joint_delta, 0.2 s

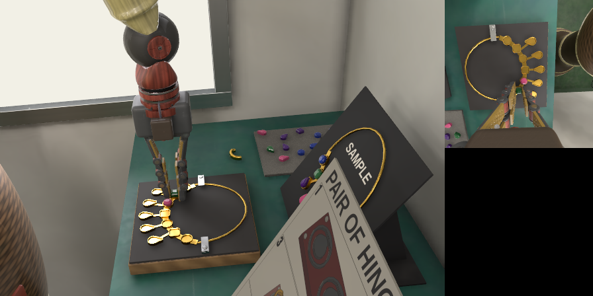R joints -40 14 37 110 -1 18 111, 357 277 53, 0 0 -100, -94 -35 0, 14. Torso joints 258. Camera 660 -314 567, -27 79 -55, 96 29 -6

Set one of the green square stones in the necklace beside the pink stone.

R500502501499500499500497
